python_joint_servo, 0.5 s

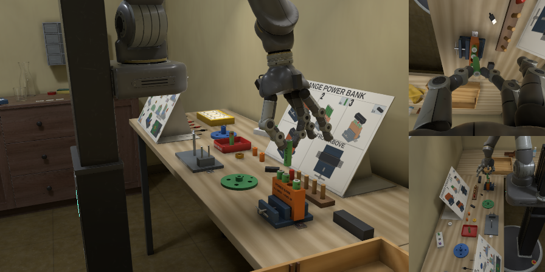R joints 76 26 30 134 -58 25 -11, 323 -326 993, 5 -16 -99, 100 7 3, 12, tips 0 -19 175, 30 95 176, 0 16 178, -30 94 176. Torso joints 885. Camera -176 -1085 1259, 34 90 -27, 93 -36 -3
arm.servo_j([1.331, 0.453, 0.532, 2.342, -1.011, 0.440, -0.199])
arm.gripper.move(0.012)
arm.move_thumb(0.000, -0.019, 0.175)
arm.move_index(0.030, 0.095, 0.176)
arm.move_middle(0.000, 0.016, 0.178)
arm.move_ring(-0.030, 0.094, 0.176)
torso.move(0.885)

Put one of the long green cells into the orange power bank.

arm.servo_j([1.333, 0.490, 0.480, 2.299, -1.025, 0.431, -0.183])
arm.gripper.move(0.000)
arm.move_thumb(0.000, -0.005, 0.170)
arm.move_middle(0.000, -0.007, 0.168)
arm.move_ring(-0.030, 0.095, 0.176)
